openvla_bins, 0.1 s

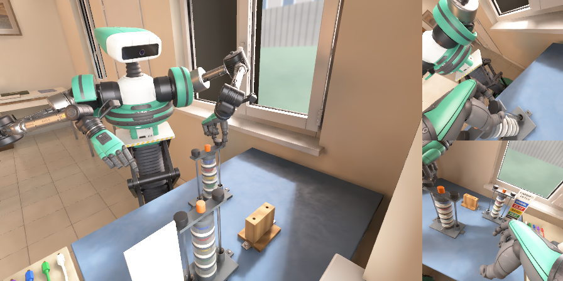R -271 80 710, 29 76 58, 67 26 -69, 49, tips 15 3 124, 15 90 125, 6 44 75, -10 40 66, -22 39 59. L 27 4 811, 4 91 41, 54 32 -78, 17, tips 24 -25 124, 15 -68 125, 7 -45 63, -9 -41 56, -22 -42 51. Base. Camera 583, -5 -91 -41

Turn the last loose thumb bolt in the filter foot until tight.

128 128 128 128 128 128 129 128 128 128 128 128 128 128 128 128 128 128 128 128 128 128 128 120 124 128 126 127 67 125 134 128 128 122 128 128 129 131 128 130 130 128 128 128 128 128 128
